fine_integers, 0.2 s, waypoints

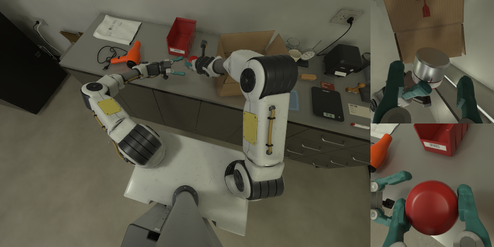R 571 134 1050, 62 54 -57, 63 -77 -5, 65. L 555 194 1020, 42 -91 -3, 84 37 38, 72. Camera -1 18 1609, 37 10 -92, 27 -96 0
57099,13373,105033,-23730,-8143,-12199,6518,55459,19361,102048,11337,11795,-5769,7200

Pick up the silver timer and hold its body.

57049,13399,105027,-23727,-8144,-12205,5630,55532,19251,102130,11336,11791,-5771,7200
